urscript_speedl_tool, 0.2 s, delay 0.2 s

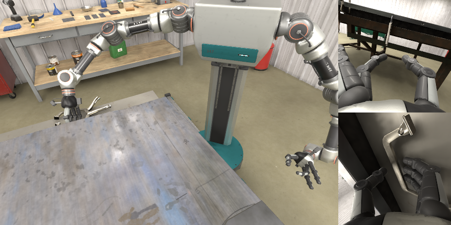R -512 678 740, 5 79 -61, -7 61 79, 36, tips 0 -26 145, 23 27 146, 0 28 145, -23 27 146. L 559 836 568, -79 -21 -58, -56 -16 81, 33, tips 0 26 145, 23 -102 129, 0 -25 146, -23 -101 131. Base. Camera 1508, -2 64 77, 100 4 0

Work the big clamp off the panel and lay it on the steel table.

speedl(in_tool([0.004, 0.039, -0.030, -0.14, 0.02, 0.00]), a=5) # right
rq_move(174) # right
set_thumb([0.000, 0.000, 0.000]) # right
set_index([0.000, -0.002, 0.006]) # right
set_middle([0.000, -0.007, 0.008]) # right
set_ring([0.000, -0.002, 0.007]) # right
speedl(in_tool([0.000, 0.000, 0.000, 0.00, 0.00, 0.00]), a=5) # left
rq_move(186) # left
set_thumb([0.000, 0.000, 0.000]) # left
set_index([0.000, 0.000, 0.000]) # left
set_middle([0.000, 0.000, 0.000]) # left
set_ring([0.000, 0.000, 0.000]) # left
set_base([0.000, 0.000, 0.00])
